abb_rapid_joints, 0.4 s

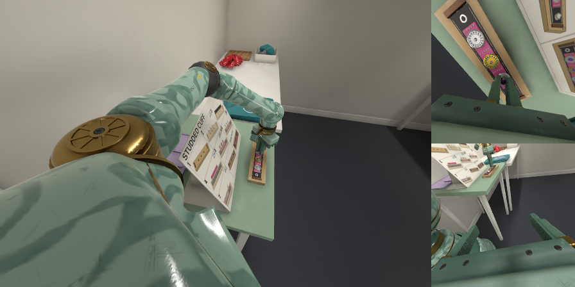R joints -39 41 11 128 -93 53 -95, 276 -215 71, 42 81 -42, 89 -45 3, 110. L joints 97 48 -123 73 119 -68 41, 533 393 40, 1 0 -100, -1 100 0, 12. Torso joints 331. Base. Head 60 45. Camera 109 71 570, 35 62 -70, 87 -50 0
T_ROB_R: MoveAbsJ [-39.2,41.4,10.6,128.3,-93.1,52.5,-94.5], vmax, fine, tool0;
T_ROB_R: g_MoveTo 110.0;
T_ROB_L: MoveAbsJ [97.1,48.3,-123.1,73.1,119.3,-68.2,41.1], vmax, fine, tool0;
T_ROB_L: g_MoveTo 11.8;
Set_torso [331.1];
Set_base [0.0,0.0,0.0];
Set_head [60.1,44.6];

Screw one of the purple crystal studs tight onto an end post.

T_ROB_R: MoveAbsJ [-39.2,41.4,10.6,128.4,-93.2,52.5,-94.5], vmax, fine, tool0;
T_ROB_L: MoveAbsJ [91.6,50.4,-113.5,73.2,114.8,-72.9,-9.0], vmax, fine, tool0;
T_ROB_L: g_MoveTo 0.0;
